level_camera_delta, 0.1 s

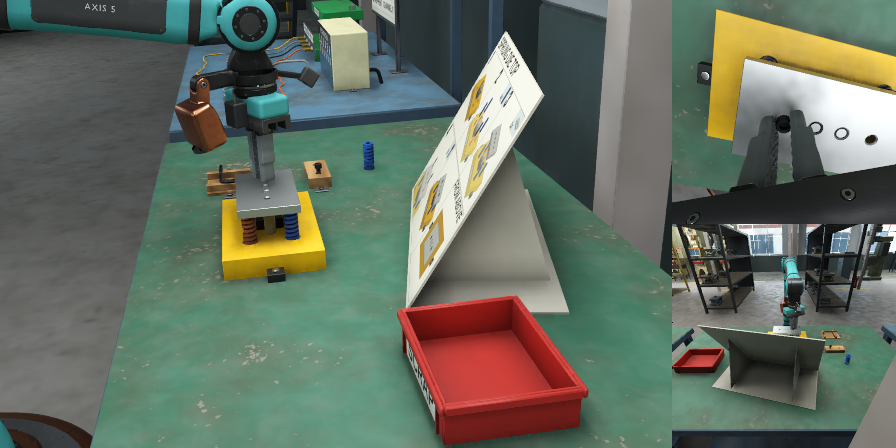R -131 367 1109, 0 100 0, 56 0 -83, 12. Camera 465, -2 38 92, 100 6 0

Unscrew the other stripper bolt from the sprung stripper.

R500500500500430500488
